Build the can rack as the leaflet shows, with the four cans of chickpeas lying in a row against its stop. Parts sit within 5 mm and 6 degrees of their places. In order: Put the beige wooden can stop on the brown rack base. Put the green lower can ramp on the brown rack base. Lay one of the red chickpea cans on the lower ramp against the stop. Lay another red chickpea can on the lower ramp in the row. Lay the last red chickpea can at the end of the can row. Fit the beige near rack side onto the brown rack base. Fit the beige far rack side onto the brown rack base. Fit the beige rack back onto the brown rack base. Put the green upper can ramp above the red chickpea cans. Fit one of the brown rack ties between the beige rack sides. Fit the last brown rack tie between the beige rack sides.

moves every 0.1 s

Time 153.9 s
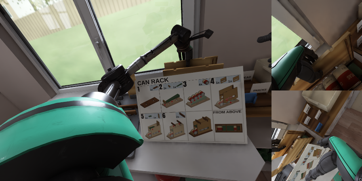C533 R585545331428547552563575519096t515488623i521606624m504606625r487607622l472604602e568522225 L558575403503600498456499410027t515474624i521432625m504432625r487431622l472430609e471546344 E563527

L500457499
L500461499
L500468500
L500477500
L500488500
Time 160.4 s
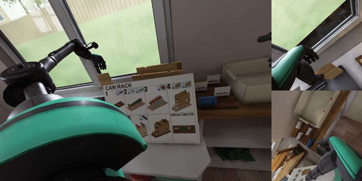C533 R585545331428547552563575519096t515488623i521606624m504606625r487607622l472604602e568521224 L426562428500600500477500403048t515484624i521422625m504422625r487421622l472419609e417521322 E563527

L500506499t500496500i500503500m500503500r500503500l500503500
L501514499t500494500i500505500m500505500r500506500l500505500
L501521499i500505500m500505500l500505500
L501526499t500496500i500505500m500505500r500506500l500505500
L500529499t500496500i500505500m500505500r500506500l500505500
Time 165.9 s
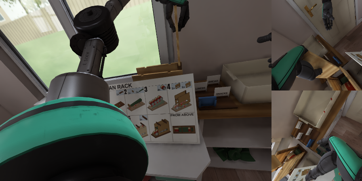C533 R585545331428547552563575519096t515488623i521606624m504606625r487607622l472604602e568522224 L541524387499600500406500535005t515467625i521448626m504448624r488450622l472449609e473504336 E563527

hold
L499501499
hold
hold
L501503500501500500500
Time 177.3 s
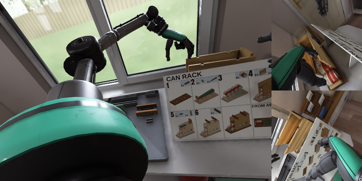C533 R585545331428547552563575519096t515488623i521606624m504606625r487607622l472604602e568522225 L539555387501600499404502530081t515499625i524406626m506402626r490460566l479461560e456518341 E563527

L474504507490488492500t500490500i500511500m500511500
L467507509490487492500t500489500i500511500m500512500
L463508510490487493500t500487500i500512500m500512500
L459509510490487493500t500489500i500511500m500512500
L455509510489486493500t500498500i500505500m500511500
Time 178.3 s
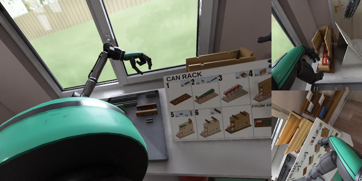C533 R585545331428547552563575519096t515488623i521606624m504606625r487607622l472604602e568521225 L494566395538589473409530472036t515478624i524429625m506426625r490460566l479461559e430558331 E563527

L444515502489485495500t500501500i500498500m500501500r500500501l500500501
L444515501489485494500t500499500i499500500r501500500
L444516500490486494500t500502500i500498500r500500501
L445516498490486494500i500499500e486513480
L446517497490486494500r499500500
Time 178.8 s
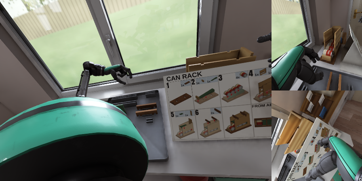C533 R585545331428547552563575519096t515488623i521606624m504606625r487607622l472604602e568522224 L466574394556577469424532443036t515479624i524428625m506427625r490460567l479461560e424571320 E563527

L447517496490486494500
L448518495490486494500
L449519494489486494500
L450519494489486494500
L453519494490487494500
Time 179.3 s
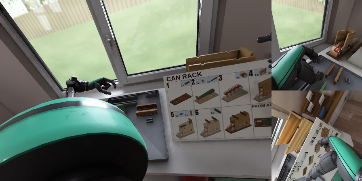C533 R585545331428547552563575519096t515488623i521606624m504606625r487607622l472604602e569522225 L439584392572564473446526420036t515479624i524428625m506427625r490460566l479461560e419575311 E563527

L455520493490487493500
L457520493489486493500
L459520493489486494500
L462520494489486494500
L464520494489486493500
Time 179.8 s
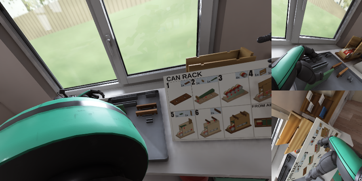C533 R585545331428547552563575519096t515488623i521606624m504606625r487607622l472604602e569522225 L420593389584550481469516406036t515479624i524428625m506427625r490460566l479461560e415575307 E563527

L467520494489487493500
L471520495490488494500
L479519496492490495500
L487517497493492497500
L496514498496495498500
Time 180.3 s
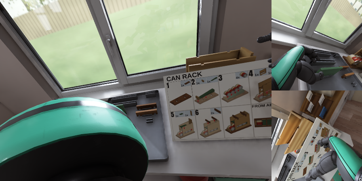C533 R585545331428547552563575519096t515488623i521606624m504606625r487607622l472604602e569522225 L407604387592538492491501400036t515479624i524428625m506427625r490460566l479461560e414572307 E563527

L502511498498497499500
L503506499
hold
hold
L505504500t500499500i500502500m500501500
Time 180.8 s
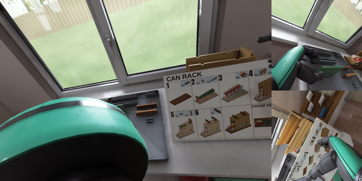C533 R585545331428547552563575519096t515488623i521606624m504606625r487607622l472604602e569522225 L408606387593537493492500400036t515479624i524428625m506427625r490460566l479461560e414575305 E563527

L510509499t500496500i500504500m500504500
L513512499499500500500i500504500
L514514499i500504500m500504500
L513514499t500497500i500504500m500504500
L512513498i500504500m500504500
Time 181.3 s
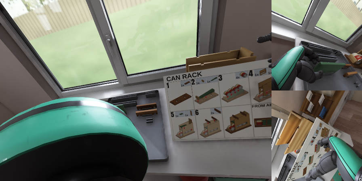C533 R585545331428547552563575519096t515488623i521606624m504606625r487607622l472604602e568522225 L415613386593537492492499400025t515474624i524434625m506433625r490460566l479461560e417581302 E563527

L510510499t500497500i500505500m500504500
L508508499t500497500i500505500m500504500
L504505499i500505500m500504500
Lt500497500i500505500m500504500
Lt500497500i500505500m500504500
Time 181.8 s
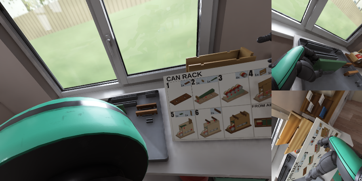C533 R585545331428547552563575519096t515488623i521606624m504606625r487607622l472604602e568522225 L417616386593537493492499400014t515470624i524442625m506440625r490460566l479461560e419584300 E563527

L500499500t500497500i500505500m500504500
Lt500497500i500505500m500504500
Lt499497500i500506500m500504500
Lt499496500i500501499m500504500
Lt500501500m500502500
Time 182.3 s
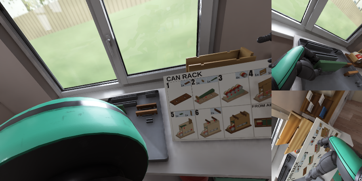C533 R585545331428547552563575519096t515488623i521606624m504606625r487607622l472604602e569522225 L417616386593537493492499400007t515467624i524446626m506445626r490460566l479461560e419584300 E563527

Lt501494498i498506498m500502498r500500499l500500499
Lt502486495i498510497m500506496r500500497l500500497
Lt502481493i497512496m500509495l501500497
Lr500500497
L500498500r500500497l501499498
L500493500l501500498
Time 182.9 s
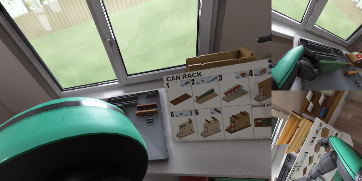C533 R585545331428547552563575519096t515488623i521606624m504606625r487607622l472604602e568522225 L418616386593537493492499400004t515465624i523447626m507446624r490460562l479460556e419584300 E563527

L500487500r500500497l500500498
L502481500501501500500m499507497l500500498e495499493
L505476501503502501500r500499497l500500498
L512474504507503501500
L520473508510504501500r500499498l500499498
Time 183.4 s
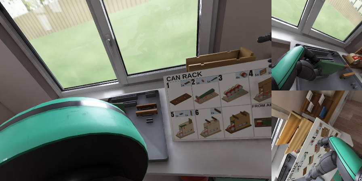C533 R585545331428547552563575519096t515488623i521606624m504606625r487607622l472604602e569522225 L420606387592539492490504401004t515465624i523447626m507446624r490460558l479460553e418584297 E563527

L530473511512506500500
L538475513513507499500
L544477514512506498500r500499499l500499499
L547479515510505496500
L549481515508505495500
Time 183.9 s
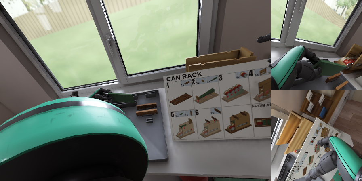C533 R585545331428547552563575519096t515488623i521606624m504606625r487607622l472604602e568522225 L440594394592539491480525405004t515465623i523447626m507446625r490458557l478458551e425589300 E563527

L550483516506504494500t503482494r500499499
L550484516505504494500
L550484517504504494500
L550484517504503495500
L550484517504503496500
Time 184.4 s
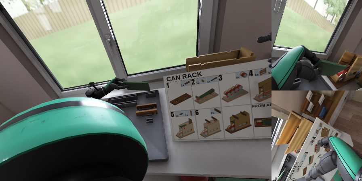C533 R585545331429547552563575519096t515488623i521606624m504606625r487607622l472604602e568522225 L467585402594531487476535410004t515465624i523447626m507446625r490458556l478458551e435592308 E563527

L549485517503504496500
L549486517504504496500e519495519
L550488516505504495500e521494519
L549489514506505495500
L547491510506505494500
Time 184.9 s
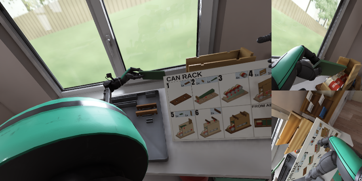C533 R585545331429547552563575519096t515488623i521606624m504606625r487607622l472604602e569522225 L493578411595525481471545416004t515465624i523447626m507446625r490458556l478458551e447589318 E563527

L543494507507504494500
L537499502506503495500
L529501498505501496500
L520502496503500497500
L513502496502499498500
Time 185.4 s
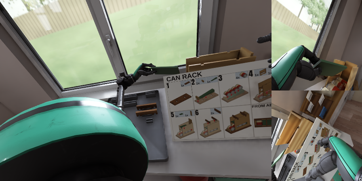C533 R585545331428547552563575519096t515488623i521606624m504606625r487607622l472604602e568522225 L511577412596520478471555422004t515465624i523447626m507446625r490458556l478458551e458589322 E563527

hold
L502500499
L500499500
hold
hold
L504499498500498499500
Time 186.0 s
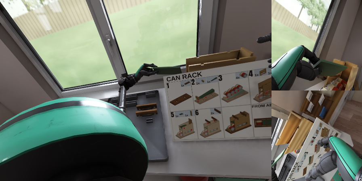C533 R585545331428547552563575519096t515488623i521606624m504606625r487607622l472604602e568522225 L513577411596519479472556422004t515465624i523447626m507446625r490458556l478458551e459590321 E563527

L508499496499497498500
L512499494500496497500
L515498493501495496500
L519499490505494498500i498510496m499508496r499499500
L521499487509493500500
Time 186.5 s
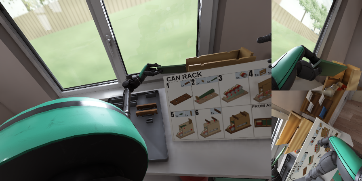C533 R585545331428547552563575519096t515488623i521606624m504606625r487607622l472604602e568522225 L519577409598515486480558421004t515465624i523447626m507446625r490458556l478458551e463596314 E563527

L523499485512493501500
L525500484513494501500
L526500484514494502500
L525499484514494502500
L525499485515495502500
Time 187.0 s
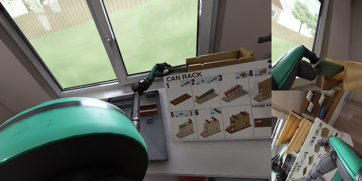C533 R585545331428547552563575519096t515488623i521606624m504606625r487607622l472604602e568522225 L533577401598520503487575436004t515465624i524447626m507446625r489457556l478458551e471602305 E563527

L524501487516496502500
L523502489516498501500
L523503491517501501500
L522504493518503502500
L522504495519503502500
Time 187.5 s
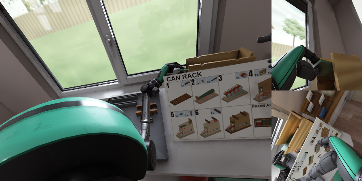C533 R585545331428547552563575519096t515488623i521606624m504606625r487607622l472604602e568522225 L545579396597521512485591461004t515465624i524447626m507446625r489457556l478458551e480602303 E563527

L521504495519503502500
L521504494518503502500
L519505494516503502500t504482493
L517506495513502501500
L512505497508502501500
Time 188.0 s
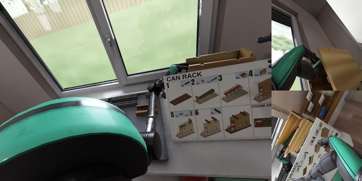C533 R585545331428547552563575519096t515488623i521606624m504606625r487607622l472604602e568522225 L556582393597520514481598491004t516465623i524447626m507446625r489457556l478458551e485598308 E563527

L508505498504501501500
hold
hold
hold
hold
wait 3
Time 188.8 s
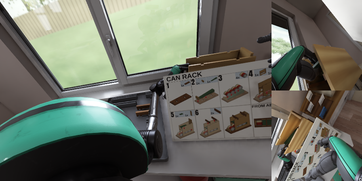C533 R585545331428547552563575519096t515488623i521606624m504606625r487607622l472604602e568522225 L558583393597521514480598495004t516465623i524447626m507446625r489457556l478458551e486598308 E563527

L499500500501500499500
L499502500503501499500
L499503500503501499500
L500504500
L500505499
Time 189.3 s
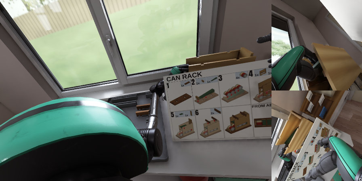C533 R585545331428547552563575519096t515488623i521606624m504606625r487607622l472604602e568522225 L558585393597519513481598498004t516465623i524447626m507446625r489457556l478458551e486597309 E563527

L500505499
L499505500
L499505500
L500505500
L500506500
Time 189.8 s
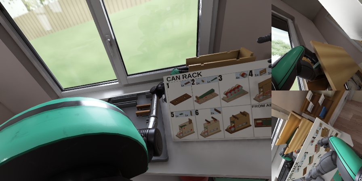C533 R585545331428547552563575519096t515488623i521606624m504606625r487607622l472604602e568522225 L558588393597519513481598498004t516465623i524447626m507446625r489457556l478458551e486597310 E563527

L500505500
L499505500
L499505500
L499506500
L500504500500500501500
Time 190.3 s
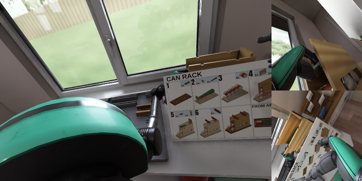C533 R585545331428547552563575519096t515488623i521606624m504606625r487607622l472604602e568522225 L558591393597519513481598498004t516465624i524447626m507446624r489457556l478458551e486596310 E563527

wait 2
Li498509497m499508496
hold
L500500500500500500500t501491497i499505498m499504498
Lt499500500i499500500m501500500
L500499500t500501500i499499500m500499500
Lt500501500i500499500m500498500
Lt500502500i500498500m500498500
Lt500502500i500497500m500497500
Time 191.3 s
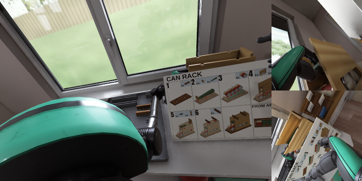C533 R585545331428547552563575519096t515488623i521606624m504606625r487607622l472604602e568522225 L558591393597520513480598498009t516468624i524445626m506444625r489457556l478458551e486596310 E563527

Lt500506500i500488500m500492500r500502503l501502502
Lt500504500i500491499r501503504l501503503
Lt500501500r500502507l501502505
L499500500t499500500i500498499m500497500
L497500500m500498501r500500504l501500503
